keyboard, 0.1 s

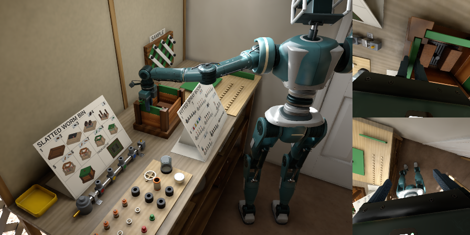R 745 503 1641, 0 100 0, 100 0 -1, 110. L -154 824 1209, 0 100 -1, 43 1 90, 17. Base. Camera 1835, -1 59 80, 100 1 0

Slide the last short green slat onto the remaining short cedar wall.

L> z9
